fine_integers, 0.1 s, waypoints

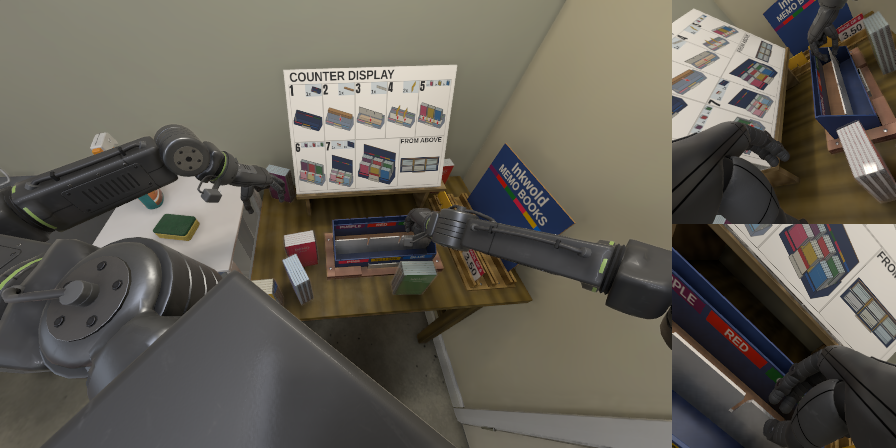R 532 92 70, 8 3 -100, 76 64 8, 13, tips 12 27 104, 20 51 105, 5 52 105, -8 33 55, -18 33 50. L 317 401 183, 0 0 -100, -93 36 0, 64, tips 13 -3 105, 20 -77 105, 5 -81 105, -9 -34 55, -18 -32 50. Base. Head 36 53. Camera 112 46 597, 49 35 -80, 59 -81 0
53168,9208,6969,13004,27914,899,1255,1233,2656,10410,2046,5140,10513,544,5202,10523,-817,3334,5512,-1773,3282,4974,31717,40087,18316,17804,-25827,12,6358,1289,-257,10485,1977,-7673,10545,531,-8075,10510,-860,-3408,5530,-1804,-3243,5017,0,0,0,6261,9228

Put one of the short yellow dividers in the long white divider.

51173,4171,11114,14875,27185,800,1347,1226,2668,10409,2199,5115,10424,543,5306,10484,-826,3342,5459,-1707,3196,4905,36909,33707,18324,17815,-25728,10,3954,1289,-1257,10485,1978,-6249,10520,530,-6521,10511,-868,-3356,5451,-1781,-3241,5028,4,4,4,6160,9237
